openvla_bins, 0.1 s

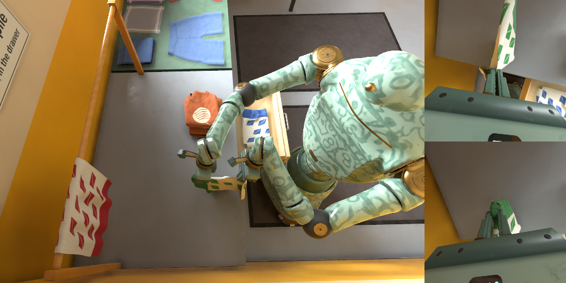R -51 142 941, -21 57 80, -1 -82 58, 13. L 108 138 944, -28 56 78, -2 -82 58, 3. Base. Camera 1896, -1 -41 -91

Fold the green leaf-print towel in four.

131 135 127 123 129 128 15 130 135 127 123 129 126 0 128 128 128
